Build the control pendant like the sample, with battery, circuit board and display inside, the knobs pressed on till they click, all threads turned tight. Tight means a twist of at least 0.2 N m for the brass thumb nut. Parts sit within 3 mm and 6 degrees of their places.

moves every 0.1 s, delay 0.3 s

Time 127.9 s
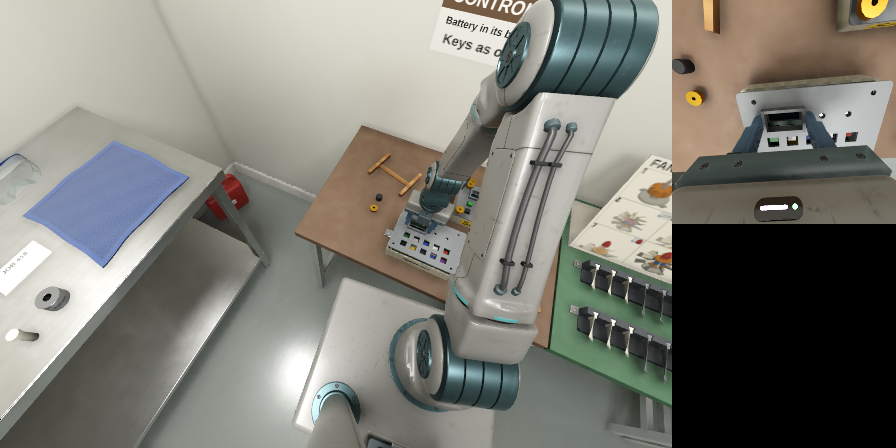C562 R565683347500600501590500456057e560541317

R500506499
R500506499
R500505500
R500505500
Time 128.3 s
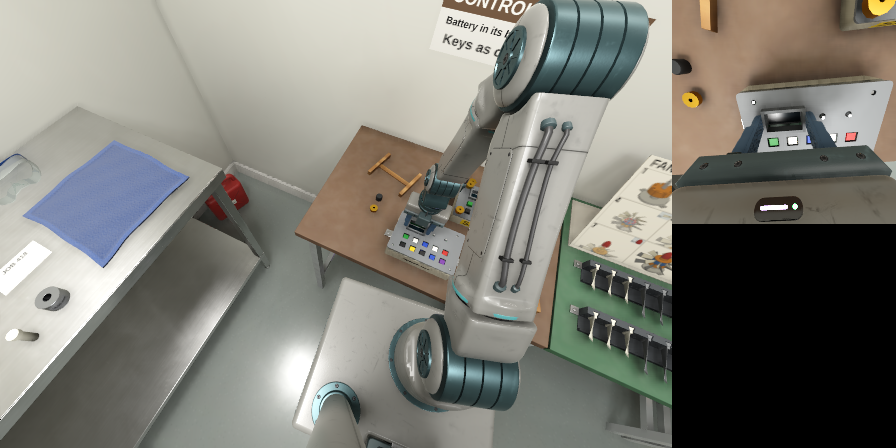C562 R565685347500600501590501456057e560543319

hold
hold
R500502499500500500510
R500502499500500500509
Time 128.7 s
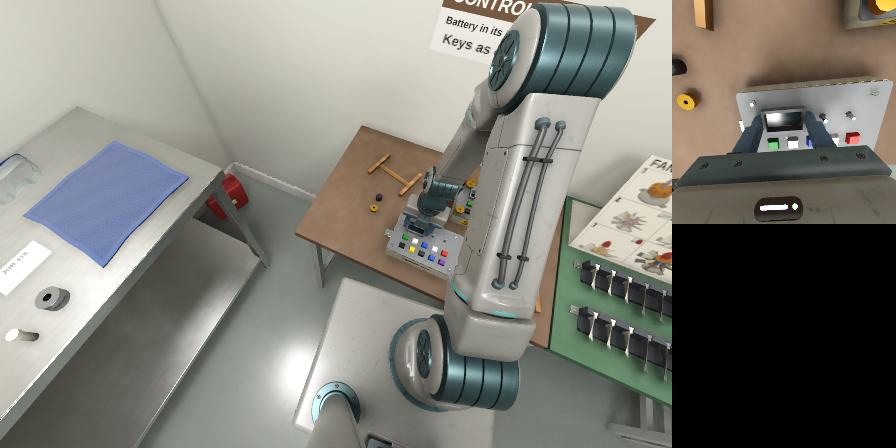C562 R565687347500600501590500456057e560544321

hold
hold
hold
hold
R500489501500498500500
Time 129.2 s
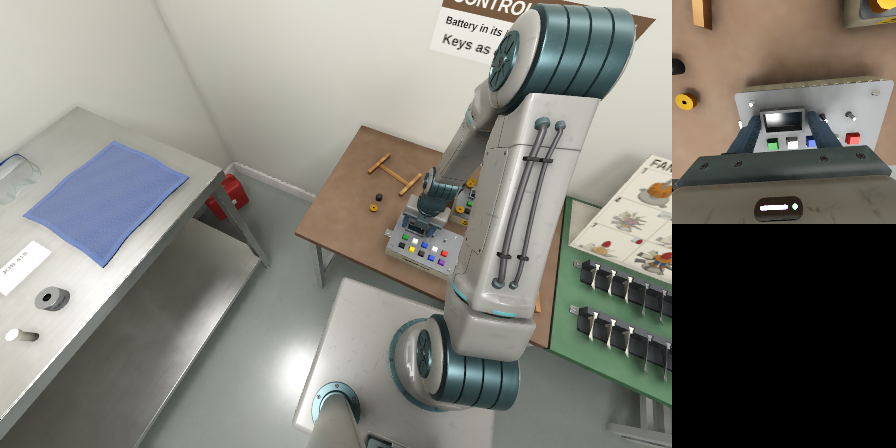C562 R565687347500600501590500456066e560545321

R498479502500492500500
R492475506500476500500
R485479511500459500500
R481486516500450499500
R478493518500449499500
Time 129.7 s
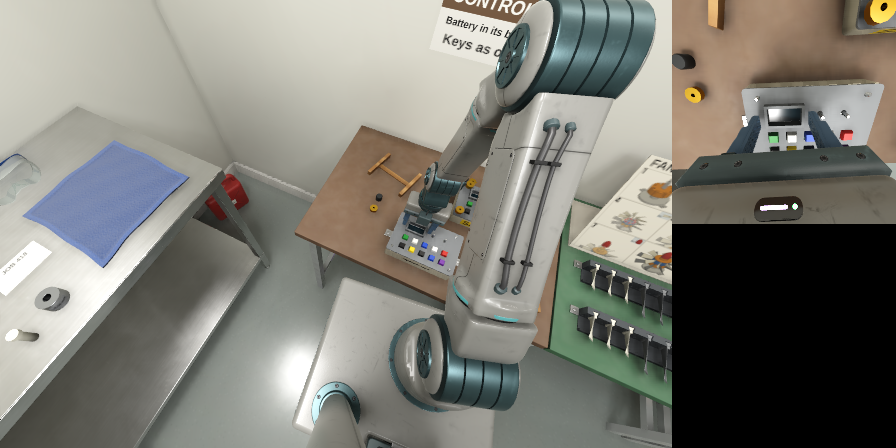C562 R564680348500600501595501470066e559540316

R475498519500449500500
R475500519499449500500
R475501519500449500500
R475501520500449500500
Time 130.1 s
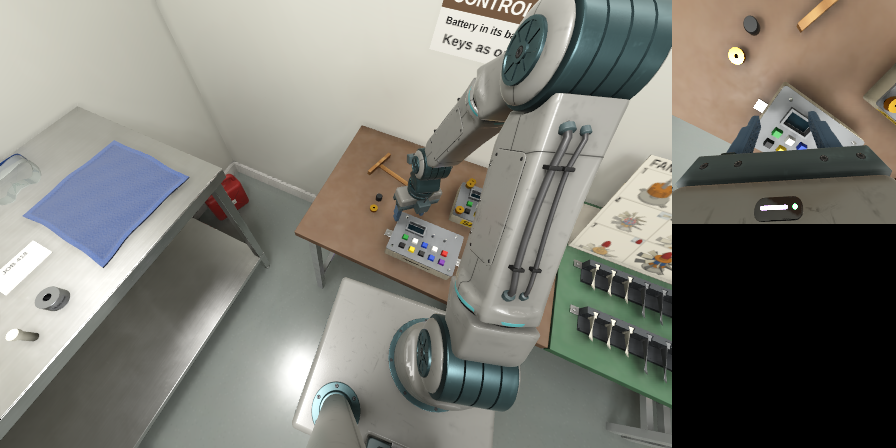C562 R555676355500600501591499542066e560539315

R475501520500449500500
R476503519500449500500
R477507518500449501500
R479512516500451501500
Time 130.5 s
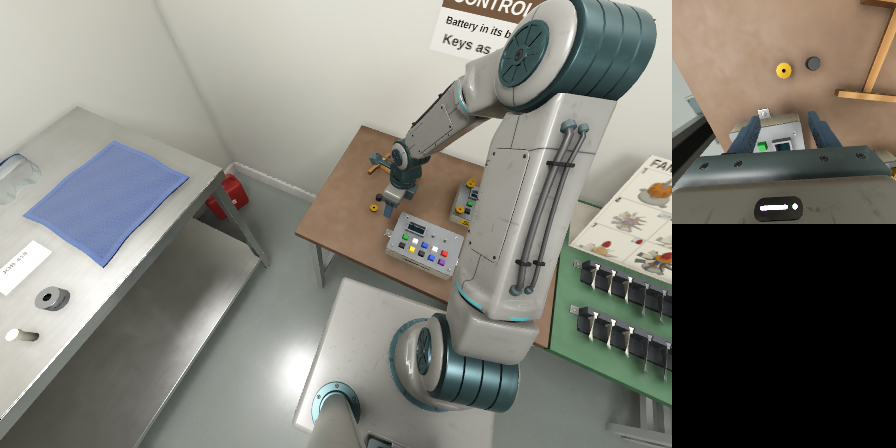C562 R544677363500600501538499593066e562543320

R486519511500464500500
R492523506500480500500
R497521502500492500500
R500517500
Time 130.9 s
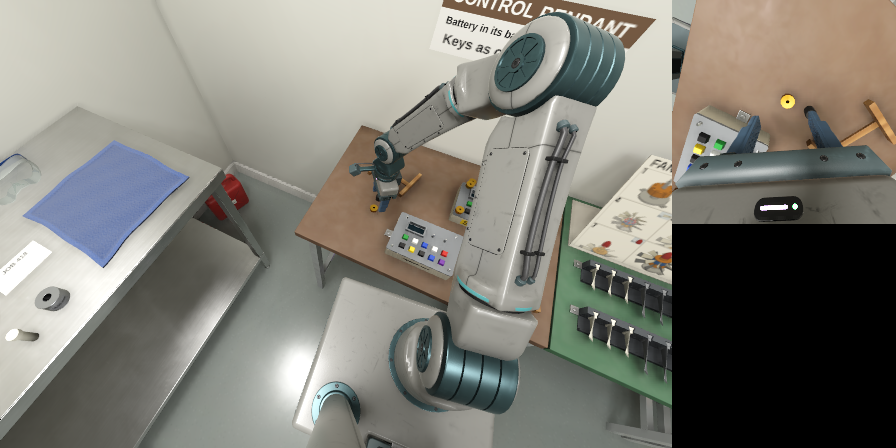C562 R536682369500600501473499596066e565552327

R501510499
hold
R500500500
hold
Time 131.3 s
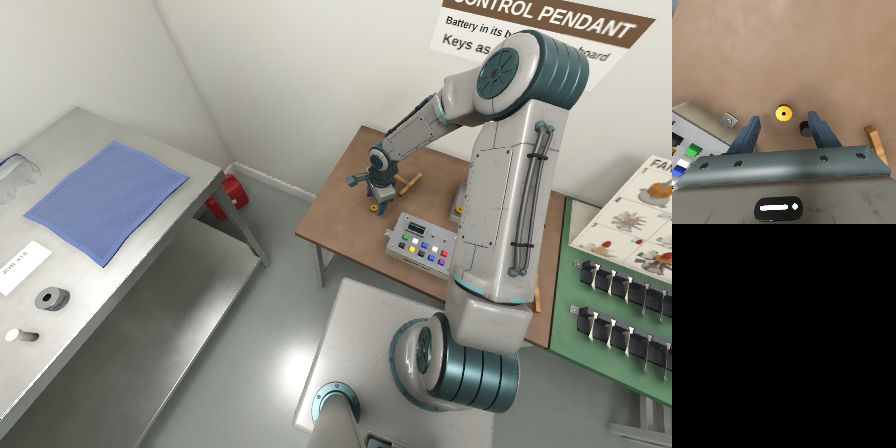C562 R535689370500600501466499594066e564557331

R500501500500500500476
R500506500
R500512500
R500513500
R500510499
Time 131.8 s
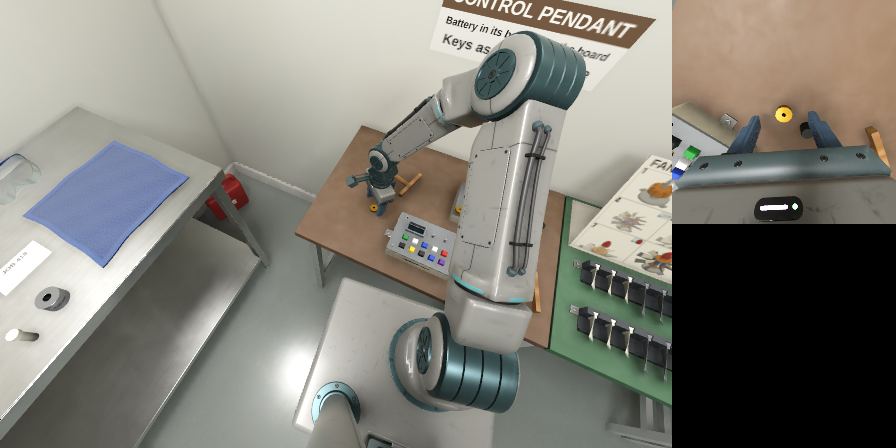C562 R535689370500600501466499594049e563557331

R501505499
hold
hold
hold
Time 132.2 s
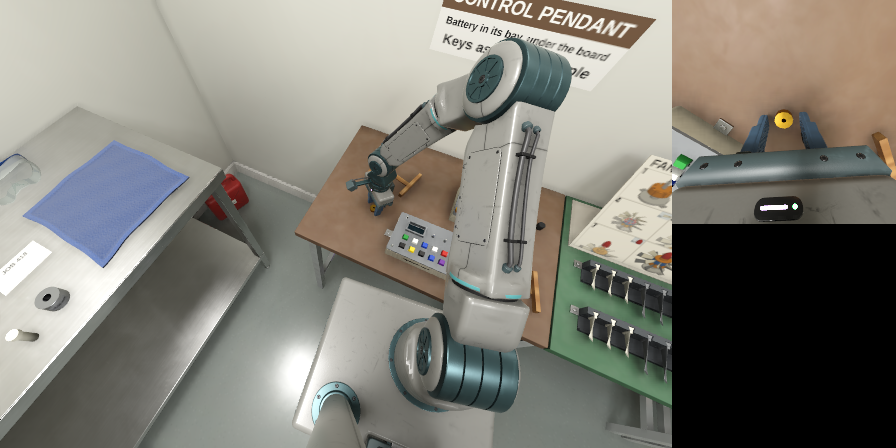C562 R535694370500600500466499594042e562560334

R500500500500500500478
hold
hold
hold
hold
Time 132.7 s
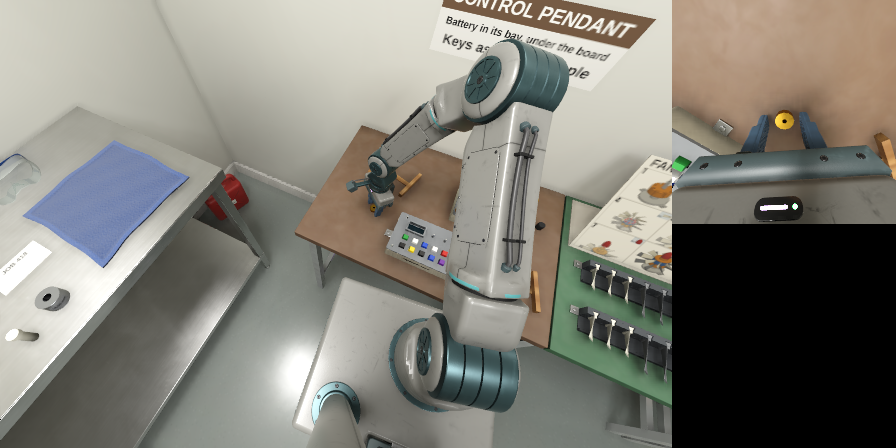C562 R535694370500600501466499594024e562560334

R500500500500500500495
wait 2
R500489500
R500477499500497500500
R501466496500484500500
R503463490500471500500
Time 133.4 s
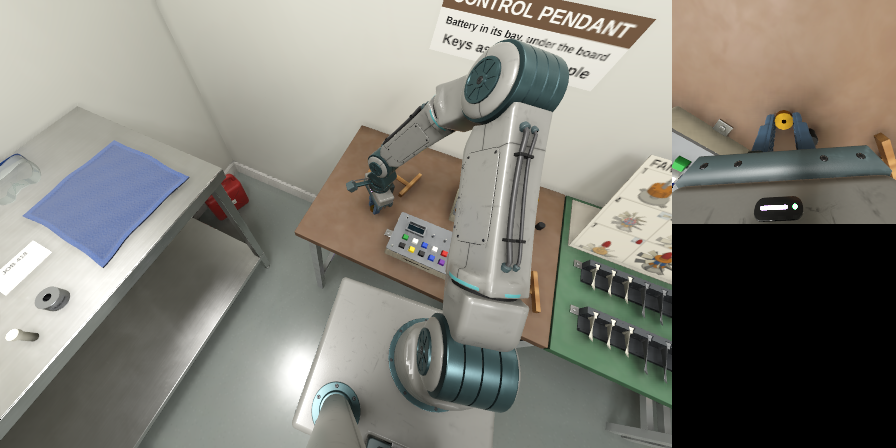C562 R535693370500600501466499594024e563559333

R507470479500464500500
R509481467500462500500
R511492460500462500500
R512498458500463500500
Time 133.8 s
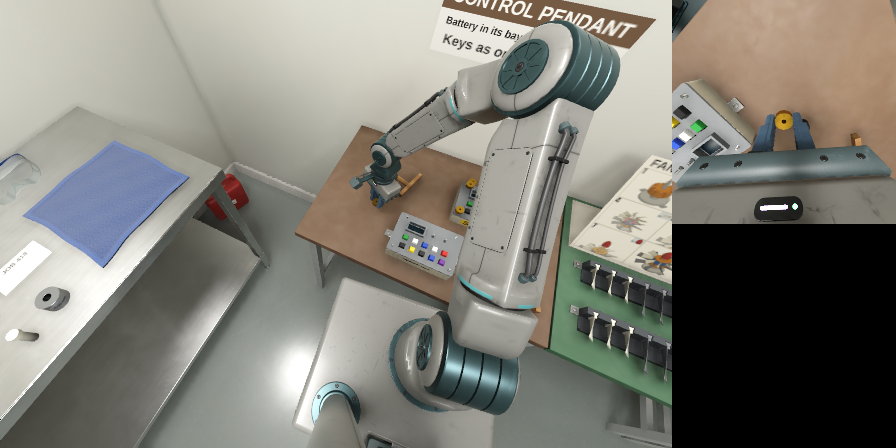C562 R536679365500600501436499576024e570550324

R512500458499463500500
R511500459499464500500
R509501465500469500500
R508502471500475500500
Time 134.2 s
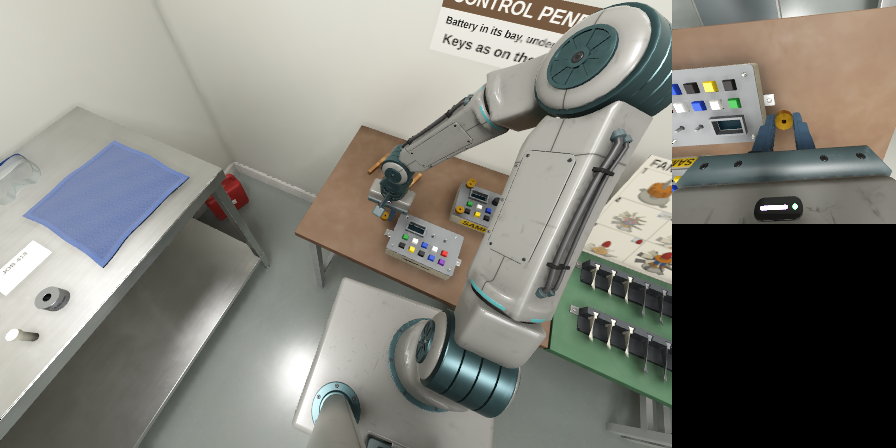C562 R541677348500600501405500531024e575544316

R506505479499480500500
R505507485499484500500
R503509490500489500500
R501508495500493500500
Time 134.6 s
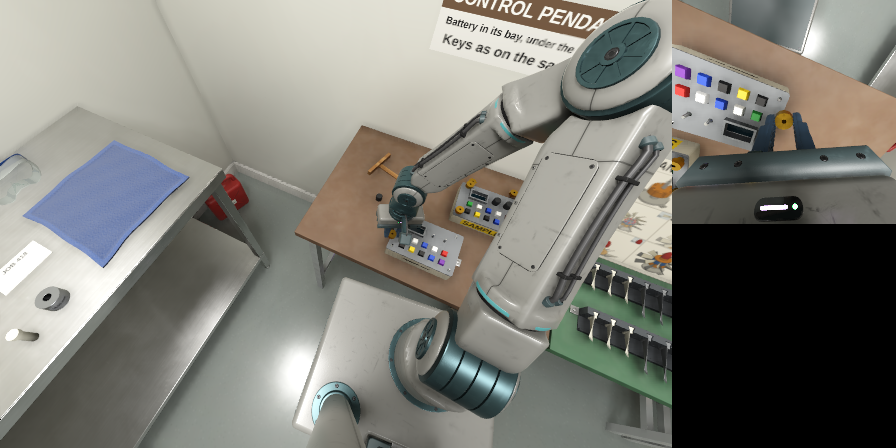C562 R545678336500600501400500492024e577541312

R500505498500496500500
hold
hold
hold
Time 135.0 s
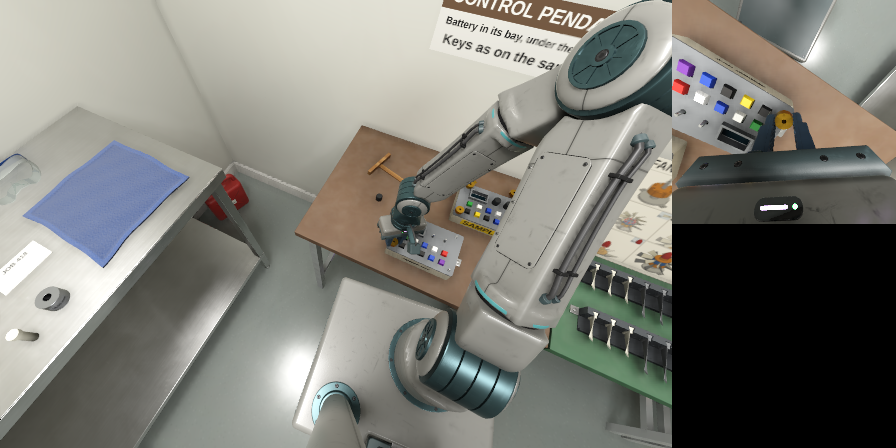C562 R546681333500600501402500480024e577542314

R500501500
R500502500
R500504500
R500505500
R500505500
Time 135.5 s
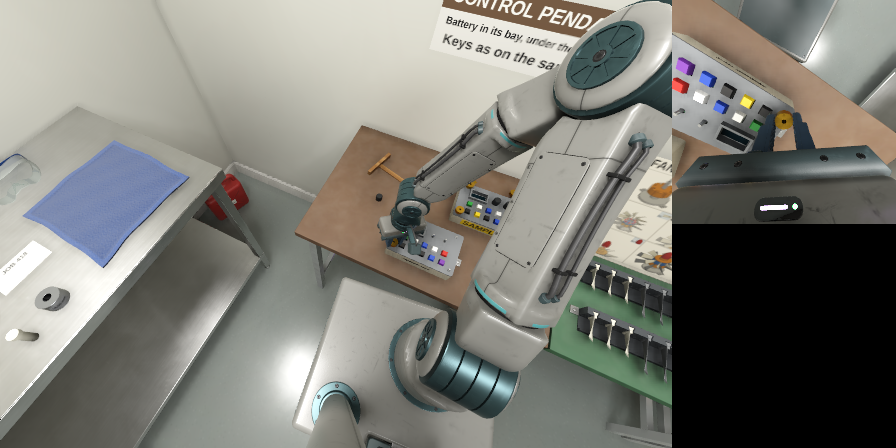C562 R545682333500600501402500480024e576543315

hold
R500500500
hold
hold
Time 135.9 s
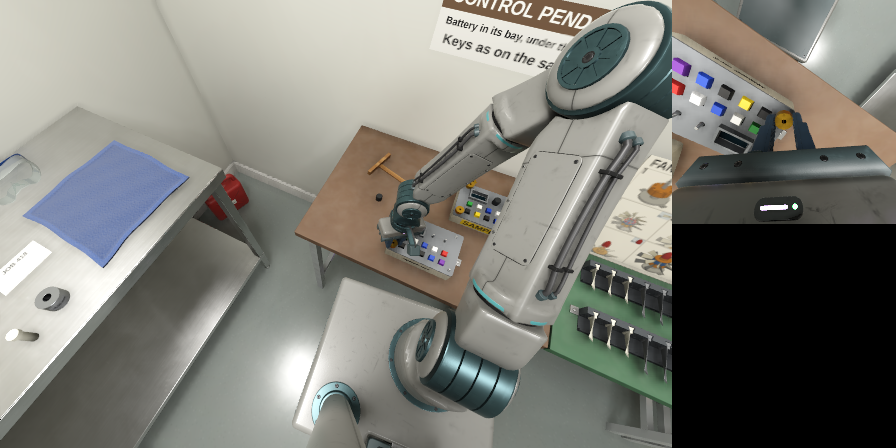C562 R545684333500600501402500480024e576544316

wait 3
R500500499500523500504
R500500499500546500500
R500500499500556500500
R500500499500556500500
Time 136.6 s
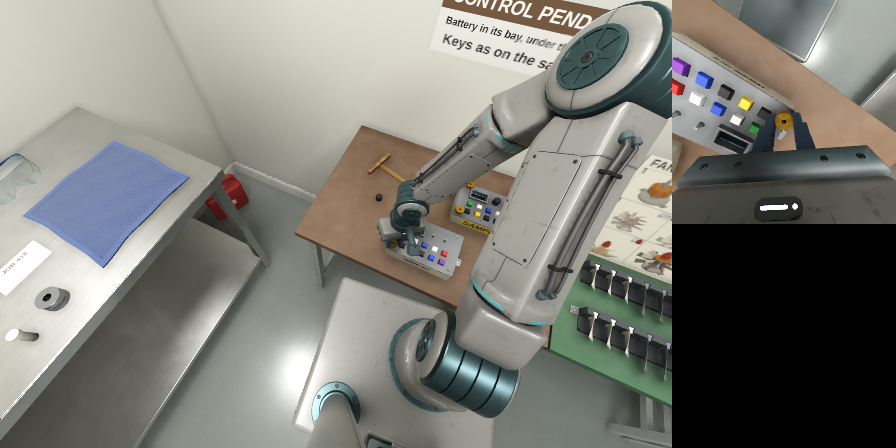C562 R545684333500600501401500483024e575543316

R500500499500557500500
R500500499499557500500
R500500499499557500500
R500500499500556500500
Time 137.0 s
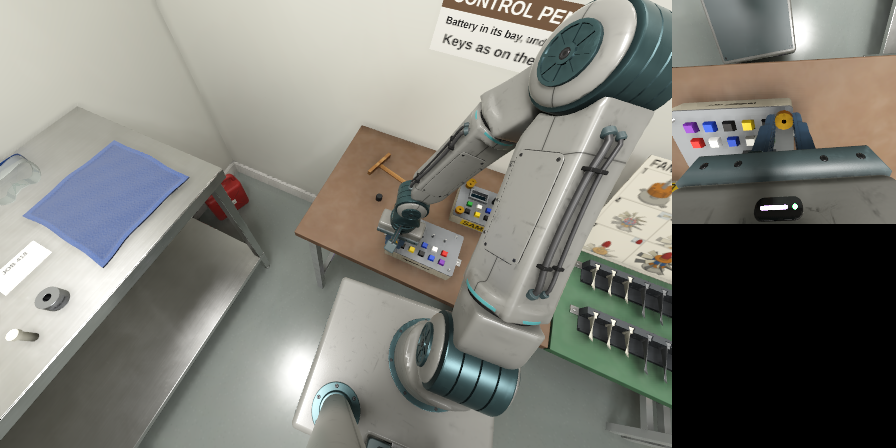C562 R545684333500600501419499559023e566541316

R500500499500556500500
R500500499500556500500
R500500499500557500500
R500500499499557500500
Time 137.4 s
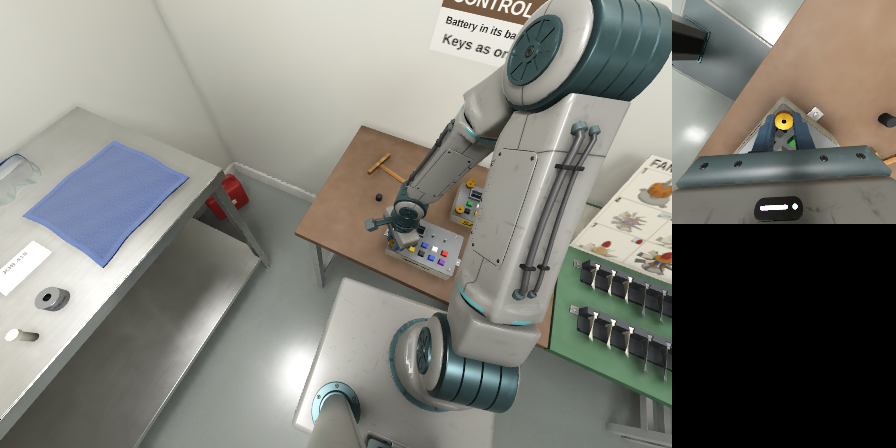C562 R545684333500600501488499599023e558539316

R500500499499556500500
R500500499500556500500
R500500499500556500500
R500500499500556500500
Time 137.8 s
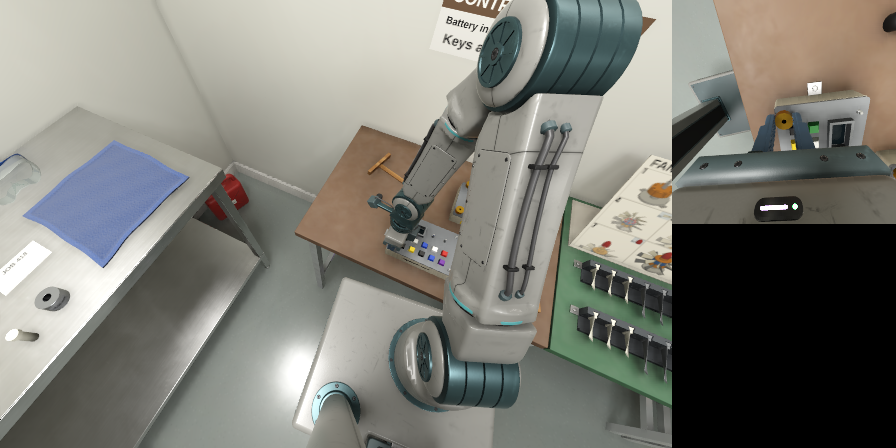C562 R545684333500600501565499576023e552539316

R500500499500556500500
R500500499500556500500
R500500499500556501500
R500500499500556501500
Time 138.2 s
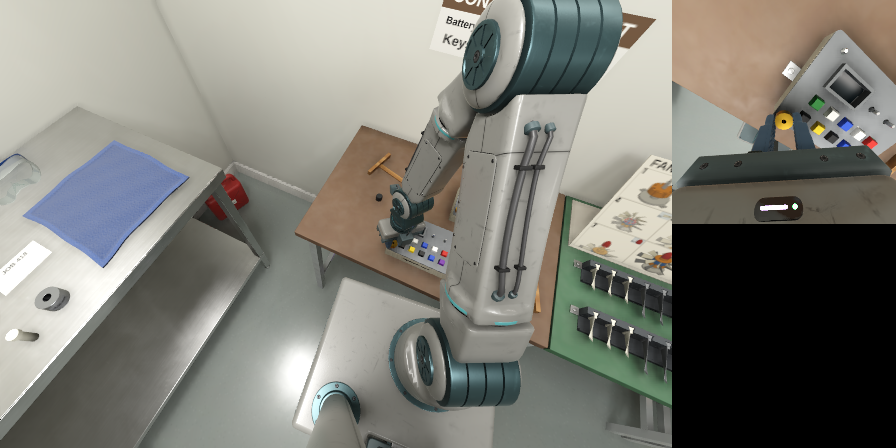C562 R545684333500600501600500505023e548539315

R500500499500556500500
R500500499500556500500
R500500499500556500500
R500500499500556501500
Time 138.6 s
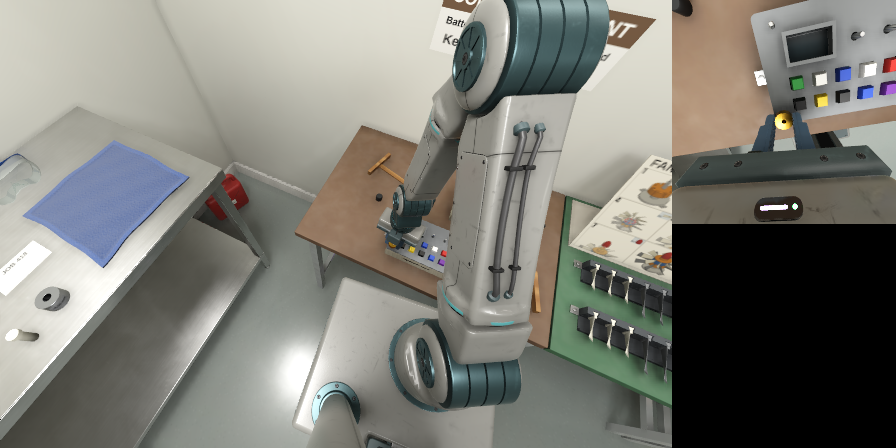C562 R545684333500600501572501430023e545539315

R500500499500556501500
R500500499500556500500
R500500499500556500500
R500500498500556500500
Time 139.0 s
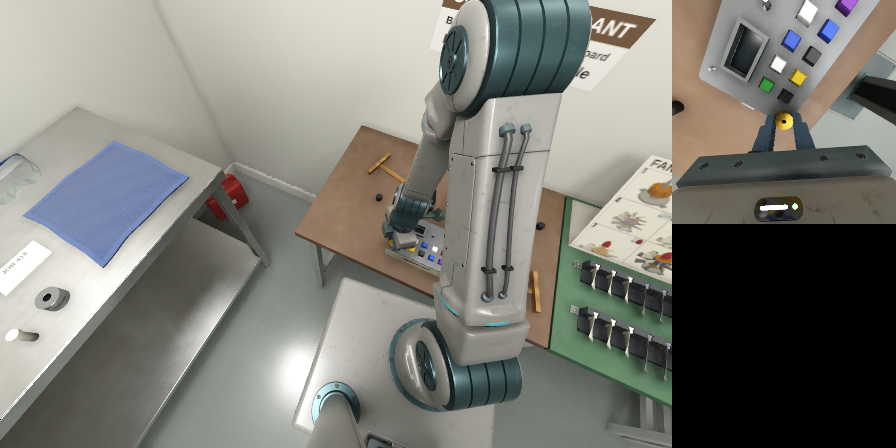C562 R545684333500600501498501400023e543539315

R500500498500556500500
R500500498500556500500e488502500
R500500498500556500500
R500500498500552500500
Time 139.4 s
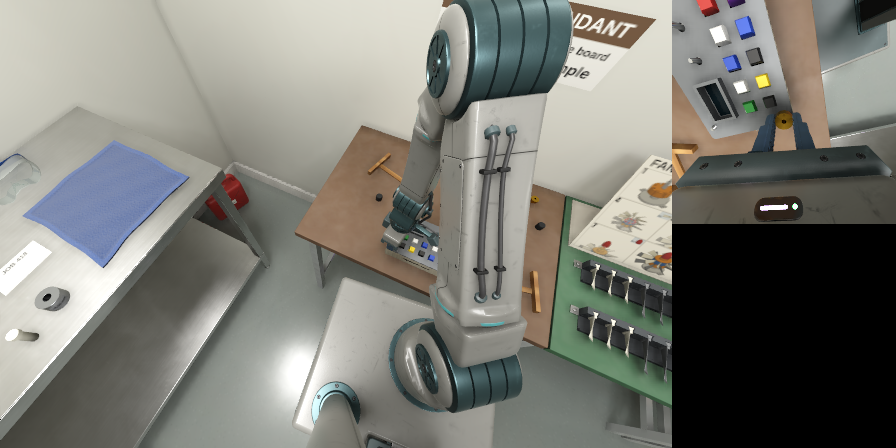C562 R545684333500600501426501433023e538539315

R500500499500533500500
R500500499500513500500
hold
hold
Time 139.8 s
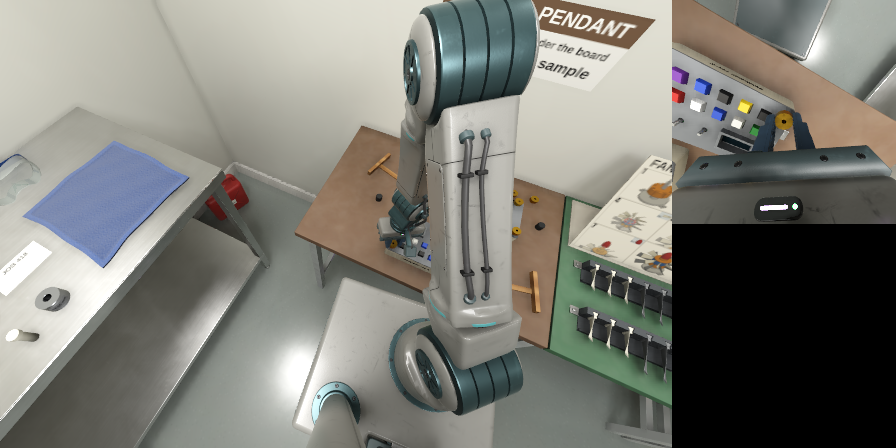C562 R545684333500600501400500503023e532540314

R500500498499476500510
R500500499499454500500
R500500499499443500500
R500500499500442500500
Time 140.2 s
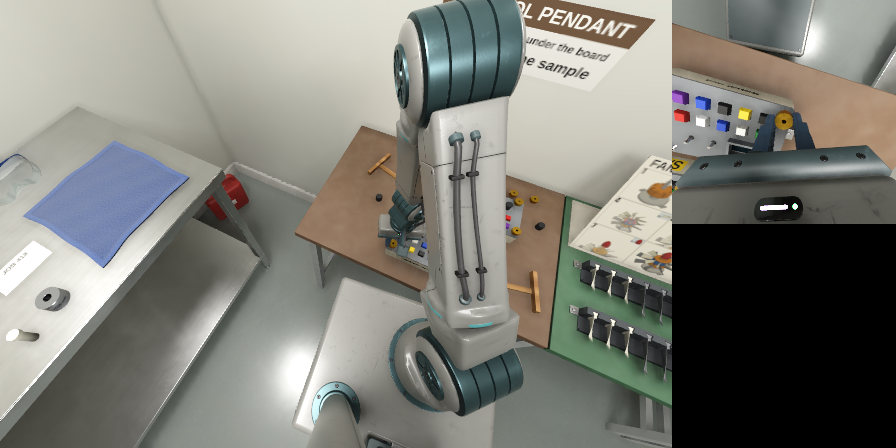C562 R545684333500600501400500506023e533540314

R500500499500442500500
R501500500500443500500
R500500500499443500500
R500500500499443500500
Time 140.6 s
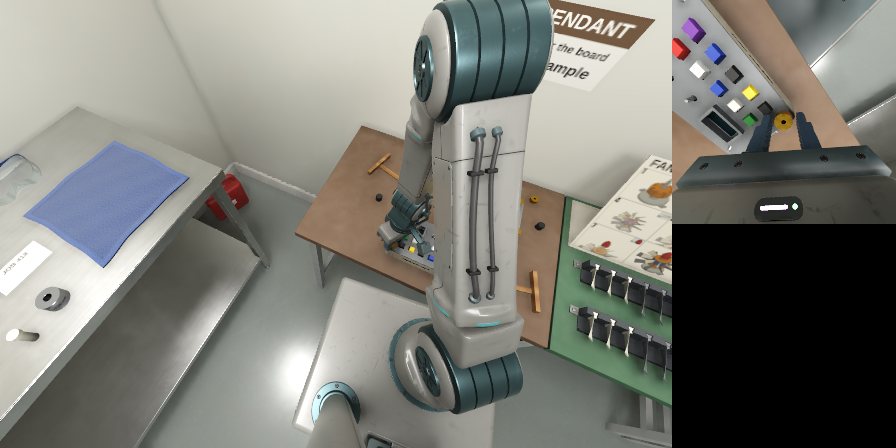C562 R545684333500600501426501432033e540539315

R500500500500444500500
R500500500500444500500
R500500500500444500500
R500500501500444500500
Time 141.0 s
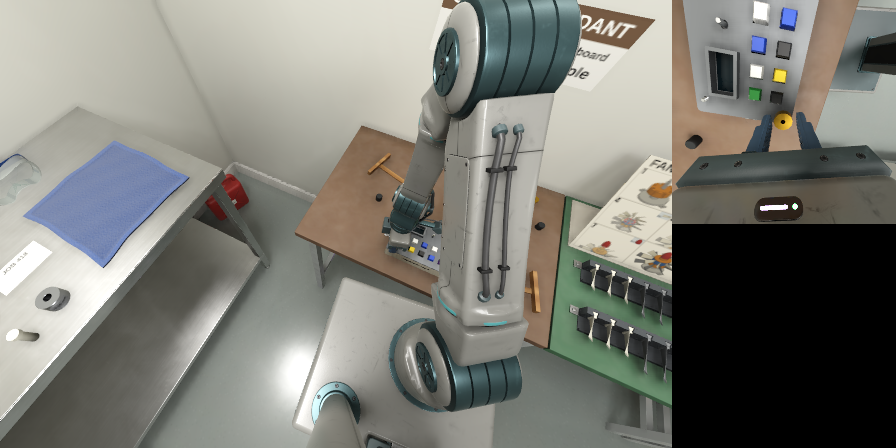C562 R545684333500600501501501400033e543539315

R501500500500444500500
R500499500500444500500
R500499500500444500500
R500500500500444500500
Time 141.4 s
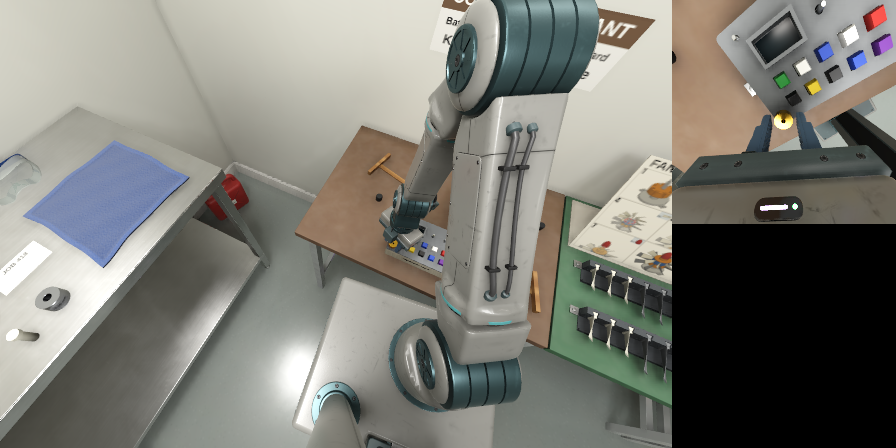C562 R545684333500600501574501432033e546539316

R500500500500444500500
R500500500500444499500
R500500500500444499500
R500500500500444500500
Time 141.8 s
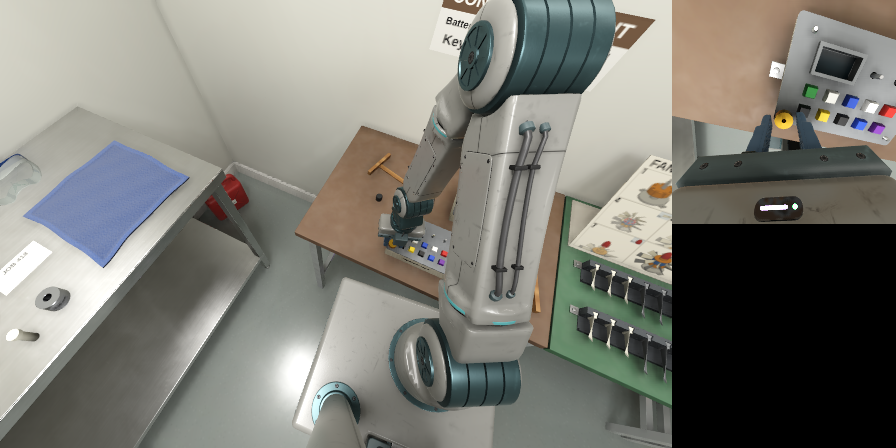C562 R545684333499600501600500508033e549539316

R501500500499444500500
R501500500500444500500e516501500
R500500500500444500500
R500500499500444500500
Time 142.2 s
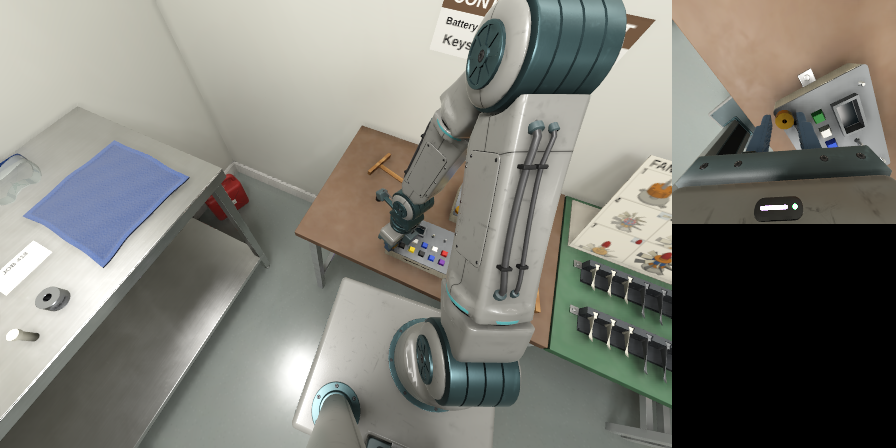C562 R545684333500600501562499578033e553539316

R500500500500444500500
R500500500500444500500
R500499500500444500500
R500499500500444500500
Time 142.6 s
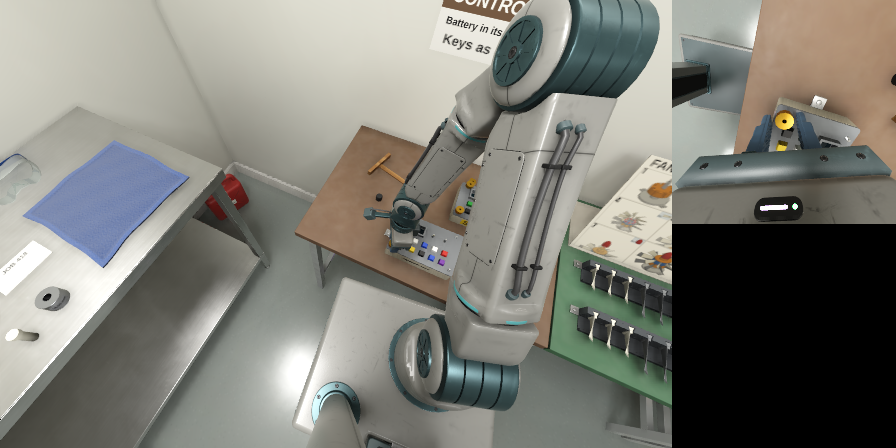C562 R545684333500600501485499599033e560540316

R500500500500444500500
R500500500500444500500
R500500500500444500500
R500500500500448500500
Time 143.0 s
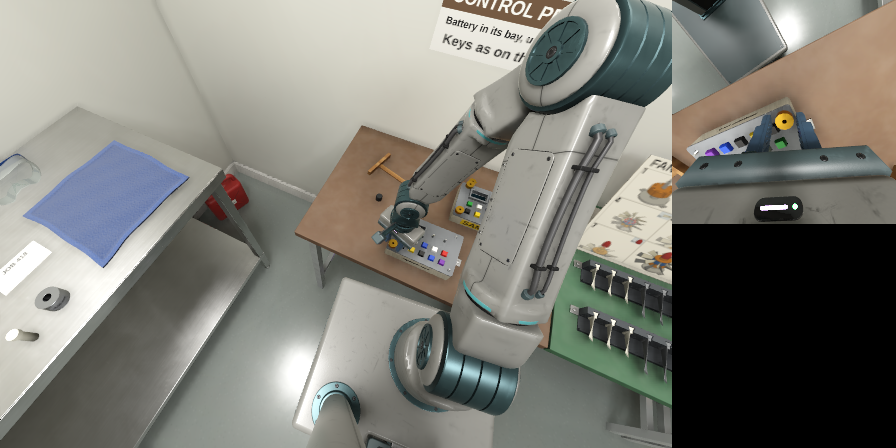C562 R545684333500600501418500557033e570542316

R500500500500466501500
hold
hold
hold
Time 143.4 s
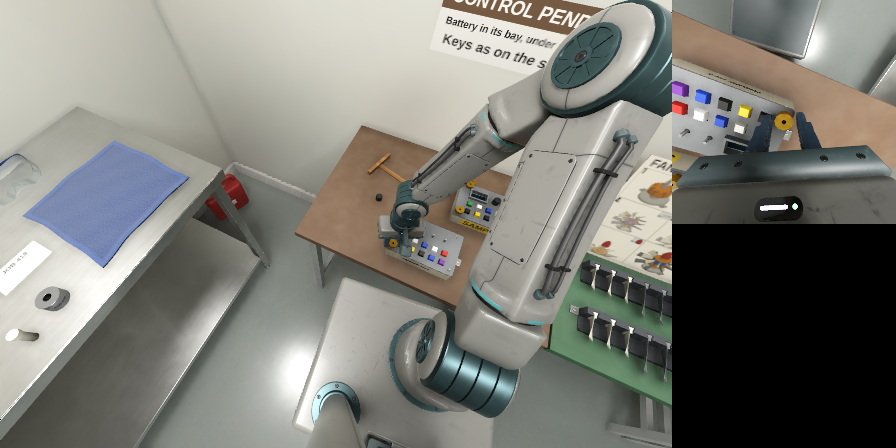C562 R545684333500600501401500484033e576544316

R500500500500523500486
R500500500500546500500
R500500500500556500500
R500500500500556500500
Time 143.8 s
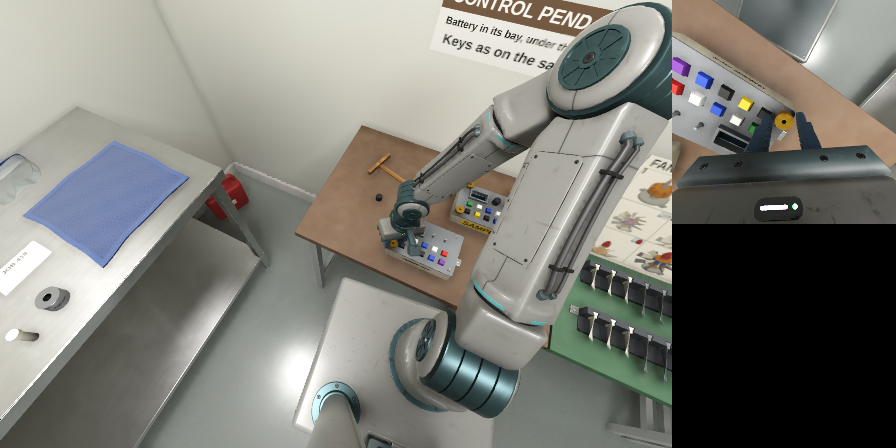C562 R546684333500600501402500482033e575544316

R500500500500557500500
R501500500500557500492
R501500500500557500500
R501500500499557500500
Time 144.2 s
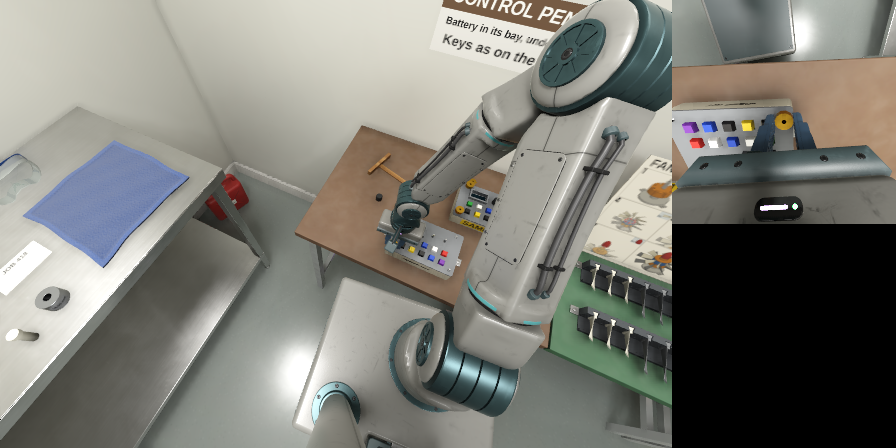C562 R545684333499600501418499558025e567541316

R501500499499556500500
R501500499500556499500
R501500499500556499500
R501500499499557500500
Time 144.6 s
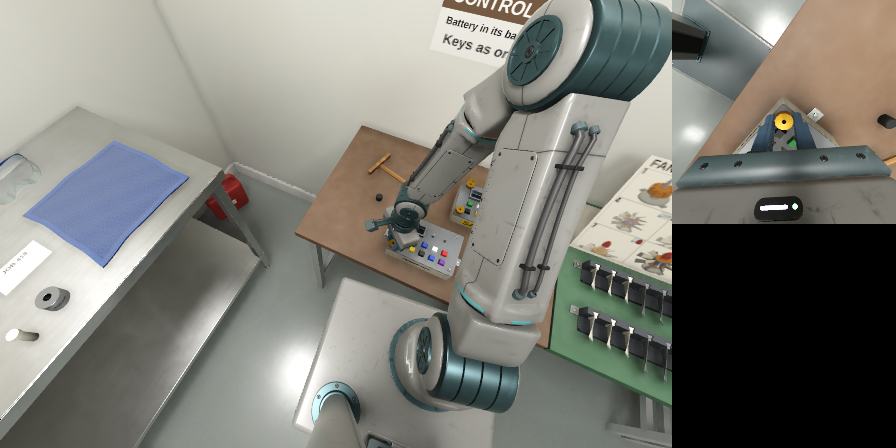C562 R545684333499600501488499599025e559540316

R501500499499557500500
R501500499500556500500
R501500499500556500500
R501500499499556500500
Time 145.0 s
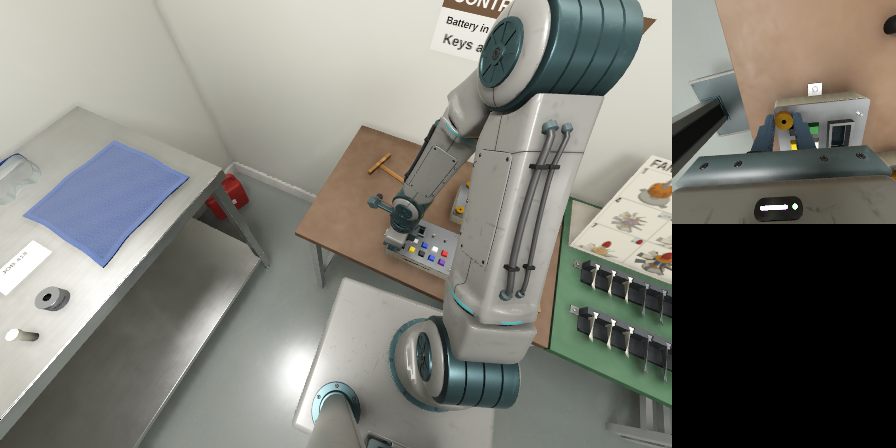C562 R545684333499600501564499577025e553539316

R500500499499556500500
R500500498500556500500
R500500498500556500500
R500500498500556500500
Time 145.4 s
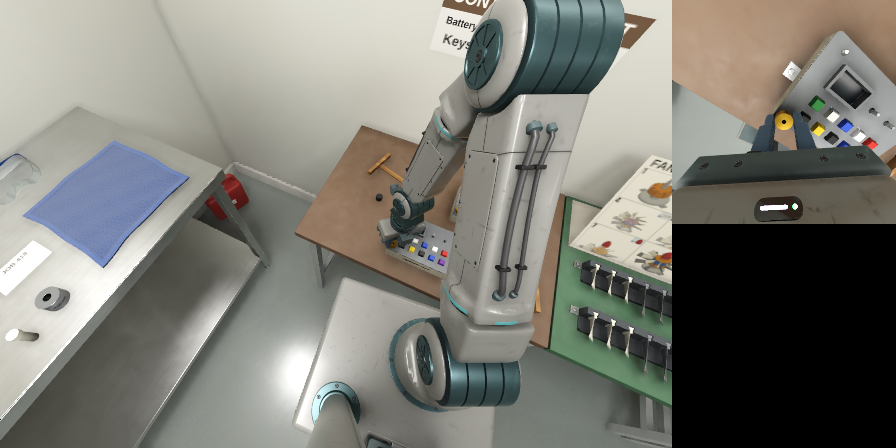C562 R545684333500600501600500506025e549539316

R500500499500556501500
R500500499500556501500
R500500499500556501500
R500500499500556500500
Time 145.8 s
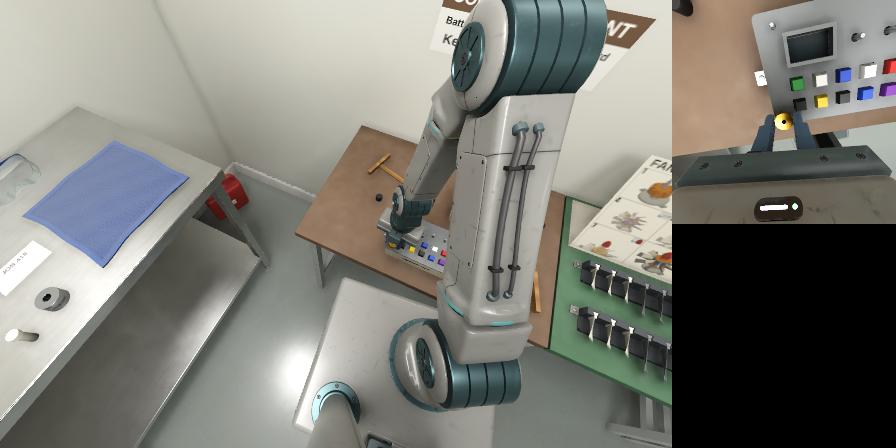C562 R545684333500600501572501431025e546539315

R500500499500556500500
R500500499500556500500
R500500499500556500500
R500500499500556500500
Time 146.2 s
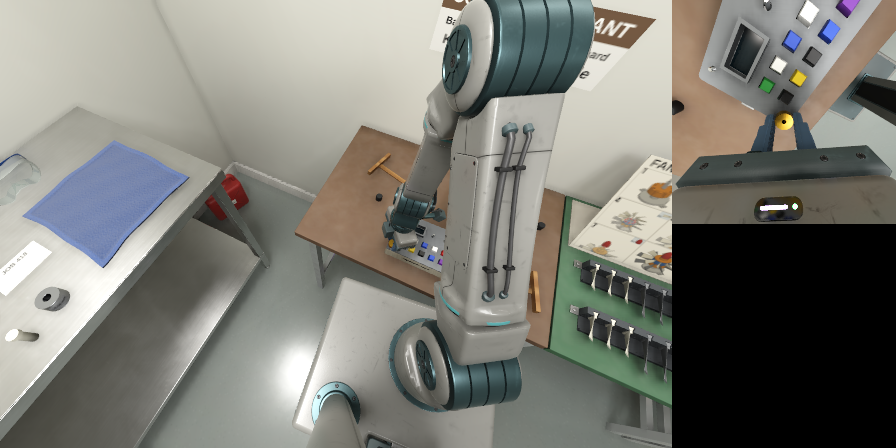C562 R545684333500600501499501400025e543539315

R500500499500556500500
R500500499500556500500e490501499
R500500499500556500500
R500500499500553500500
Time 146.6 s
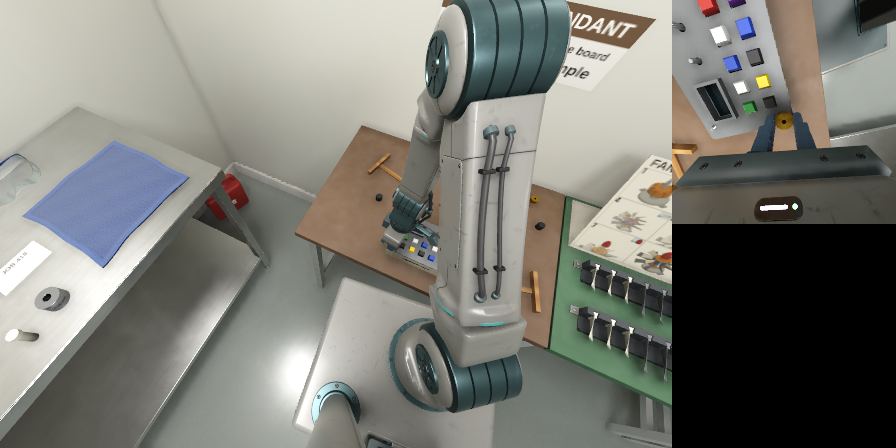C562 R545684333500600501426500433025e538540315

R500500499500534500500
R500500499500513500500
hold
hold
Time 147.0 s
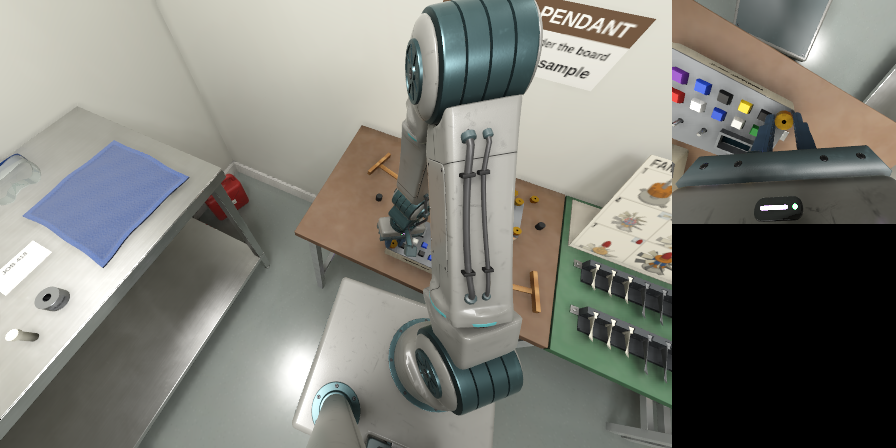C562 R545684333500600501400500503025e533540314

R500500499500476500510
R500500499500453500508
R501500500500443500500
R500500501500443500500
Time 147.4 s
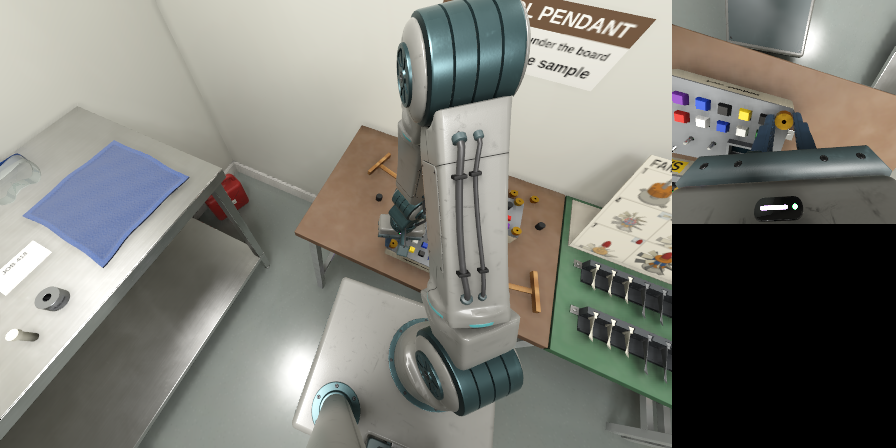C562 R545684333500600501400500506025e534540314

R500500501500443500500
R500499500500443500500
R500499500500444500500
R500500500500444500500
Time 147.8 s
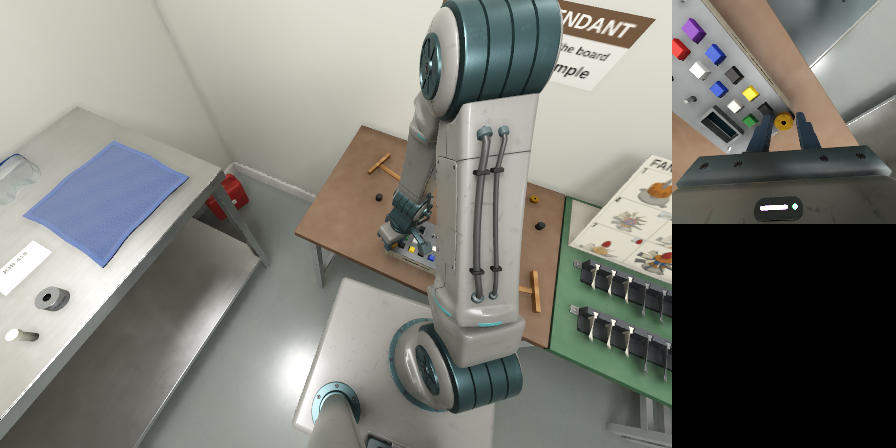C562 R545684333500600501427501432033e540539315

R500500500500444500500
R500500500500444500500
R500500500500444500500
R500500500500444500500
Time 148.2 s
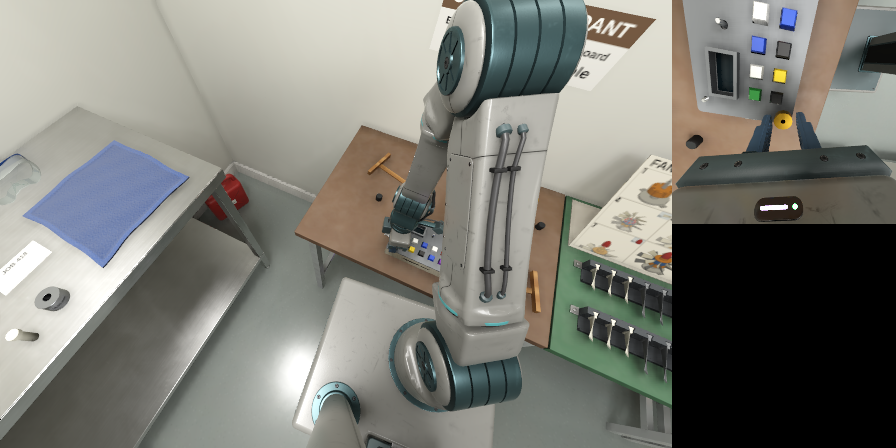C562 R545684333500600501500501400033e544539315

R500500501500444500500
R500499500500444500500
R500499500500444499500
R501500500500444499500
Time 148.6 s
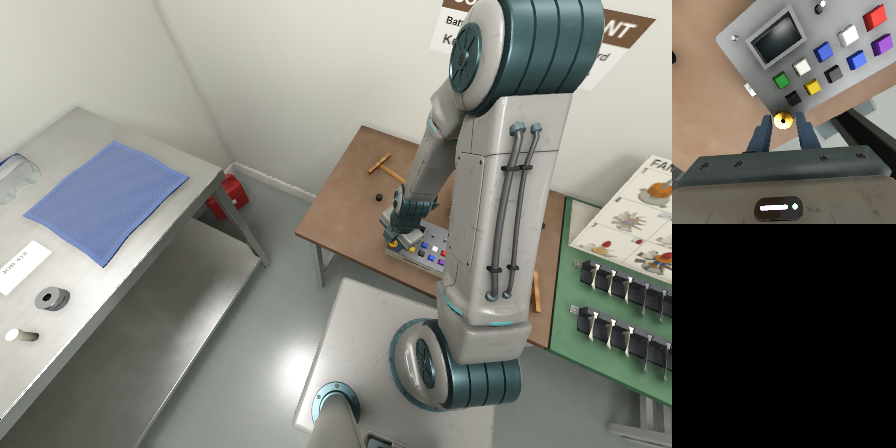C562 R545684333500600501573501432033e547539315

R500500500500444500500
R501500500499444500500
R501500500500444500500
R500500500500444500500
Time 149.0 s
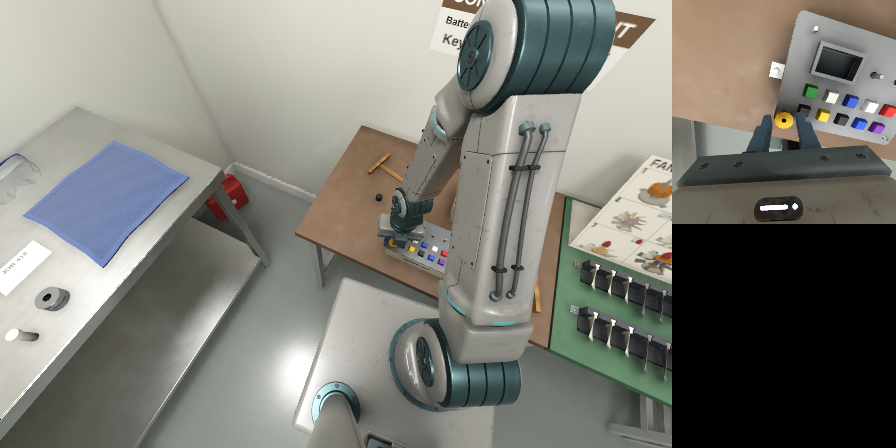C562 R546684333500600501600500508033e550539316

R500500499500444500500
R500500500500444500500
R500500500500444500500
R500500500500444500500
